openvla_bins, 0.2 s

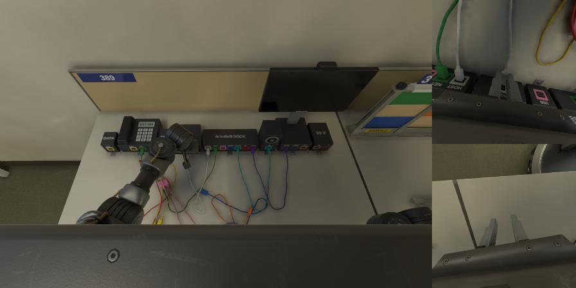R 530 311 693, 0 50 86, -99 15 -8, 30. L -128 45 882, 0 34 94, -100 0 0, 12. Base. Head 0 60. Camera 829, 0 -50 -87

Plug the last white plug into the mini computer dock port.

128 128 128 128 128 128 70 128 125 130 128 127 127 0 128 128 128 128 128
